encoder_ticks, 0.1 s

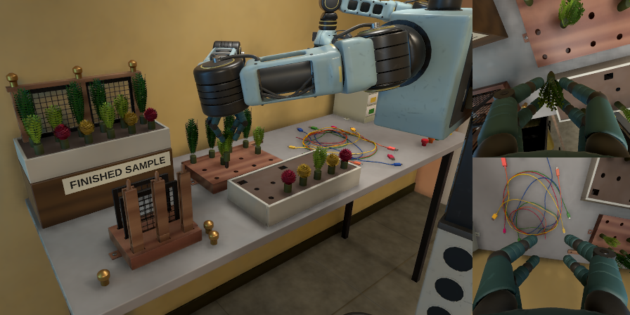R joints 100 60 -89 99 97 -99 -50, 482 -289 302, 0 0 -100, 0 100 0, 39, tips 19 -28 131, 19 27 131, -19 27 131, -19 -27 131. L joints 75 46 -77 99 -101 93 -63, 491 190 186, 2 0 -100, -42 -91 -1, 21, tips 19 19 131, 19 -18 131, -19 -19 131, -19 17 131. Torso joints 757. Base. Camera -190 871 552, 63 -66 -41, -73 -69 0
3185,2727,1038,3171,3146,923,1474,39,19,-28,131,19,27,131,-19,27,131,-19,-27,131,2899,2567,1167,3177,897,3101,1331,21,19,19,131,19,-18,131,-19,-19,131,-19,17,131,757,0,0,2048

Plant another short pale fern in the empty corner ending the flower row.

3185,2727,1038,3171,3146,923,1475,39,19,-28,131,19,28,131,-19,28,131,-19,-28,131,2874,2682,1179,3389,920,3113,1429,6,19,15,130,19,-13,129,-19,-16,129,-19,13,129,757,0,0,2048
